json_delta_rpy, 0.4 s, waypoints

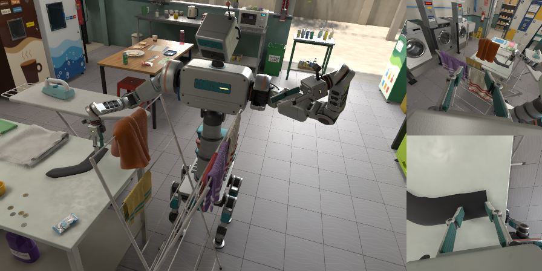R 348 -637 853, 0 0 -100, -99 -13 0, 60. L 527 368 1448, 42 -81 -41, -90 -43 -7, 60. Camera 1616 352 1922, -82 -21 -53, -29 96 7

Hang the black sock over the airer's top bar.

{"right": {"position": {"x": -0.1, "y": 0.0, "z": -11.0}, "rotation": {"roll": -0.2, "pitch": -0.2, "yaw": 0.0}}, "left": {"position": {"x": 0.2, "y": -0.1, "z": 0.0}}}
